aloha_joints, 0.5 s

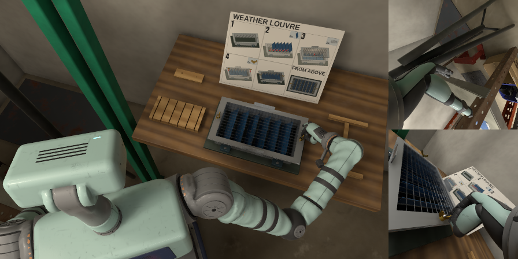R joints -24 40 62 83 124 -96 -36, 199 -654 948, 32 7 -94, 93 18 33, 0, tips 18 37 68, 14 41 105, 5 37 63. L joints 33 17 -64 78 64 -152 108, 342 206 738, -46 74 -49, -87 -27 40, 81, tips 13 10 103, 18 -89 104, 3 -90 105. Torso joints 303. Base. Camera -167 -180 1968, 44 -9 -89, -28 -96 -5
[0.568, 0.304, -1.125, 1.354, 1.121, -2.653, 1.888, 1.00, 0.013, 0.010, 0.103, 0.018, -0.089, 0.104, 0.003, -0.090, 0.105, -0.413, 0.701, 1.087, 1.453, 2.169, -1.679, -0.628, 0.00, 0.018, 0.037, 0.068, 0.014, 0.041, 0.105, 0.005, 0.037, 0.063, 0.303, 0.000, 0.000, 0.000]

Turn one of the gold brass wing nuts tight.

[0.568, 0.307, -1.126, 1.356, 1.121, -2.650, 1.887, 1.00, 0.013, 0.010, 0.103, 0.018, -0.089, 0.104, 0.003, -0.089, 0.105, -0.489, 0.650, 1.124, 1.521, 2.213, -1.693, -0.633, 0.00, 0.018, 0.037, 0.067, 0.014, 0.042, 0.105, 0.005, 0.037, 0.063, 0.303, 0.000, 0.000, -0.001]
